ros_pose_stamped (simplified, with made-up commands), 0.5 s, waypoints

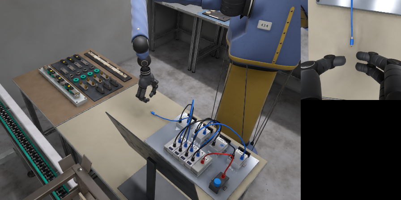R 420 -608 109, 2 12 -99, 92 -40 -3, 23, tips 0 -23 159, 15 21 160, -15 22 160. Base. Camera 1529 -246 1087, -73 -23 -65, -31 95 2
pose: {position: {x: 0.4198, y: -0.6082, z: 0.1093}, orientation: {x: -0.836, y: -0.545, z: -0.040, w: 0.043}}
gripper: {position: 0.0226}
thumb: {thumb_x: 0.0000, thumb_y: -0.0233, thumb_z: 0.1588}
index: {index_x: 0.0152, index_y: 0.0213, index_z: 0.1600}
middle: {middle_x: -0.0152, middle_y: 0.0223, middle_z: 0.1602}
base: {forward: 0.0000, left: 0.0000, turn_left: 0.000}

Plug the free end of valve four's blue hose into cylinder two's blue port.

pose: {position: {x: 0.4410, y: -0.5585, z: 0.0288}, orientation: {x: -0.833, y: -0.552, z: 0.024, w: -0.013}}
gripper: {position: 0.0225}
index: {index_x: 0.0152, index_y: 0.0213, index_z: 0.1601}
middle: {middle_x: -0.0152, middle_y: 0.0230, middle_z: 0.1602}
base: {forward: 0.0001, left: 0.0000, turn_left: 0.000}
